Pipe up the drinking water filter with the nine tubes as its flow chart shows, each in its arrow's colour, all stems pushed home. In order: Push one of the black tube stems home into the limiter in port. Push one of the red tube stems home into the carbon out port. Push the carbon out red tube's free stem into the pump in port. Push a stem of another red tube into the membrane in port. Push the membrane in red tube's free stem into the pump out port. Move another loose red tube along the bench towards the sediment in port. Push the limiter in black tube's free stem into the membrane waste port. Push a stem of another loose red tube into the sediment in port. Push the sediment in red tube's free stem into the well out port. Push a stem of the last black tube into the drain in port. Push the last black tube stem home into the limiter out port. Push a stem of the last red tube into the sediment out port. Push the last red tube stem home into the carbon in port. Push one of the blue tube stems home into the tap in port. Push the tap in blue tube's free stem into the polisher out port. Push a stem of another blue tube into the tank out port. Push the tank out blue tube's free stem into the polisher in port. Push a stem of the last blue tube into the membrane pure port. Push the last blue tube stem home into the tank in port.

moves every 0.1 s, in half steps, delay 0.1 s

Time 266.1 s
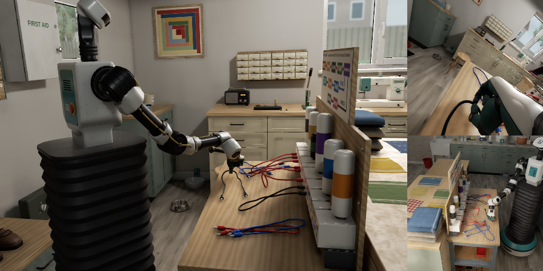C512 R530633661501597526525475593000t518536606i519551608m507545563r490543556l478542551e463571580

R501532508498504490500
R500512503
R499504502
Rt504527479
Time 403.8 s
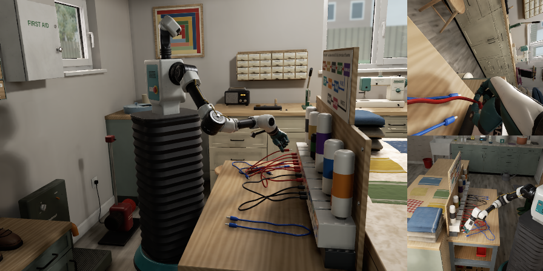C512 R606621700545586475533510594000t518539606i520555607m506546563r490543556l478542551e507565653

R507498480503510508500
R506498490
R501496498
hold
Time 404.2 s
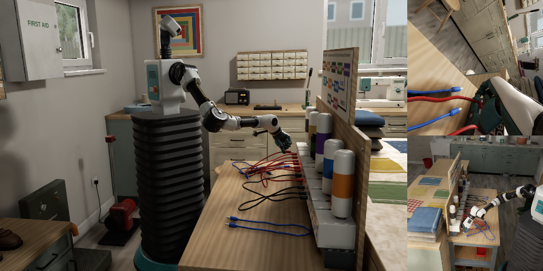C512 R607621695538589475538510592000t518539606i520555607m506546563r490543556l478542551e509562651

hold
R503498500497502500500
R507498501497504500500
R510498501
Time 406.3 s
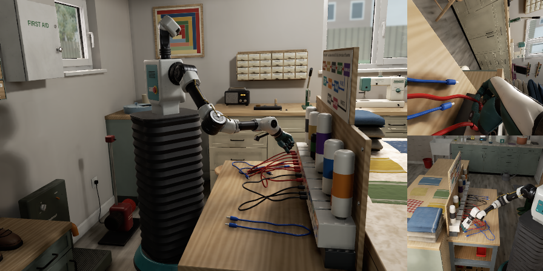C512 R613621694552580470536511593000t518539604i519554605m506545563r490543556l478542551e508567655

R534488494t503521488i504481489
R534488494t502518491i503484492m500499501r500500501l501499501
Rt501516494i502486495m500499502
R522490495t501513496i502489497m500499502r500499502
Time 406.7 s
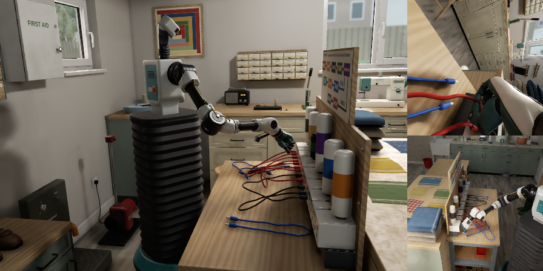C512 R613621694553579471536510593000t519539602i520553603m506545563r490543556l478542551e508568657

R507492498t500511498i501491499m500500502r500499502l500499502
R501494498m500500502r500499502
R501494498t501512496i502491497m500500502r500500502
Ri502490495
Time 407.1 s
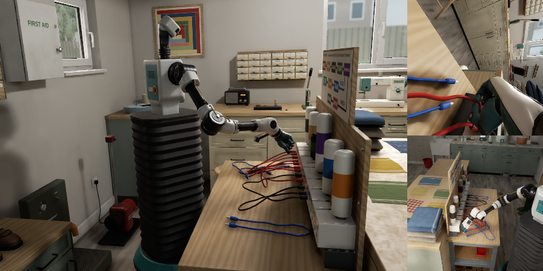C512 R613621694554578470536510593000t518538604i519553606m507544566r490542559l478541553e508567655

Rt501514494i502489495l501500501
Ri502489494
Rt501515493i502488494
R510494501t502515492i502487493
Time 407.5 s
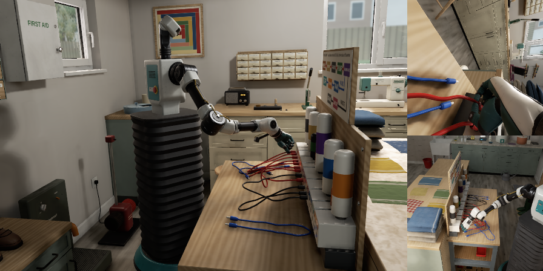C512 R613621693554579470536511593000t518538605i520554606m507544567r490542560l479540554e507567655

R513492500i502487492
R525490498498500499500t502516491i502486492r500500499l500500499
R535490496
R538488493t502517491
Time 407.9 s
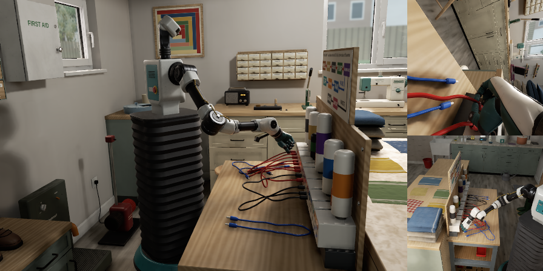C512 R613621693554579470536511593000t518538604i520553605m507544567r490542560l479540554e508567655

R538488493i502486493m500500499
R529486493t502518491
R528482492i503485492r500500499
R526480494t502519491
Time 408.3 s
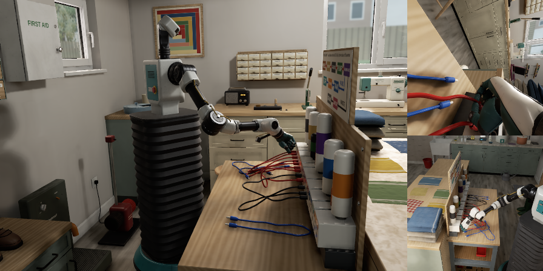C512 R615622693554579470536511593000t519538603i520553604m507544566r490542559l479540553e509568657

R528478498i503484492
R530478499t502520490m500500499l500501499
R530482502i503483491
R530484499
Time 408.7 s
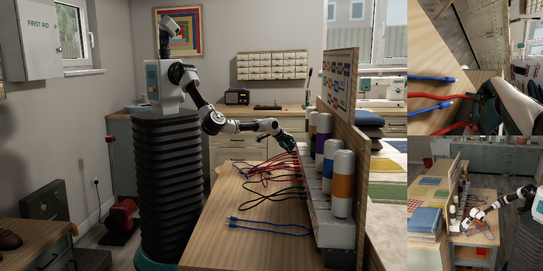C512 R615622693553579470536511593000t519538603i520553604m507544565r490542558l478541553e509568657

R528486495t502521489i503482490r500501499
Ri503482490
R525484495t502522489m500500499
R510486498t502522488i503481489
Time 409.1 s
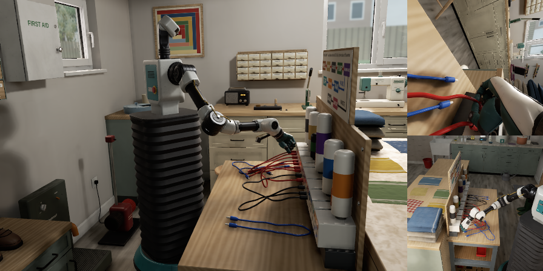C512 R615622693554579470536511593000t519538603i520553604m507544565r490543558l478541552e509568658

R496488502t503523488
R493488502t503523486i504480487r499500499l500500499
R495490503t503524485i504479486
Rt504524484i505478485m500501499
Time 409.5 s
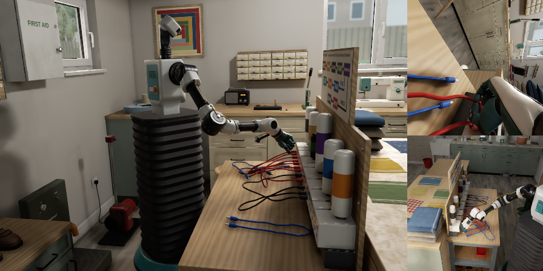C512 R614621693555578470536511593000t518539604i519554606m507544564r490543557l478541552e508567655

Rt504525483i505478484
Rt504525482i505477483
Rt503522484i504480485m500500501
Rt501510494i502492494m500499505r501498503l500500501
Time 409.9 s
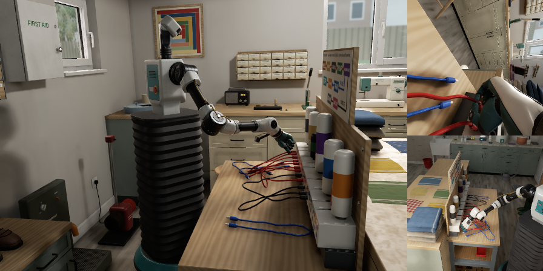C512 R614621693554578470536511593000t518539605i519554606m507545563r490542557l478541551e508567655

R497494503t500495500i499507500m500498508r500498507l501498505
R495494503t499488503i497512502m500500506r500499505l501498507
R495490503t499486504i495514502m500500506r500500503
R493482502t499492502i497508501r500500502l500500504
